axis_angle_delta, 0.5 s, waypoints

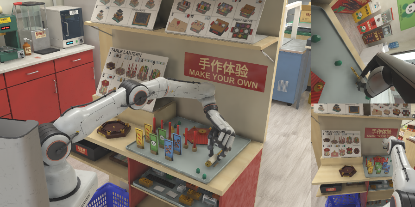R 479 -548 39, -46 22 -86, -42 -91 0, 7, tips 22 46 176, 22 85 178, 9 62 98, -14 57 87, -30 57 78. Base. Camera -814 -572 831, 90 21 -39, 22 -97 0

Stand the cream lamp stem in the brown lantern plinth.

position: 0.0 0.0 2.2; rotation: 0.21 -0.19 -0.96 0.1; gripper: 0.0; thumb: 0.2 2.3 -0.8; index: 0.4 -2.3 -0.9; middle: 0.0 0.0 -0.6; ring: -0.1 0.2 -0.6; little: 0.0 0.2 -0.5
base: 0.0 0.0 0.0
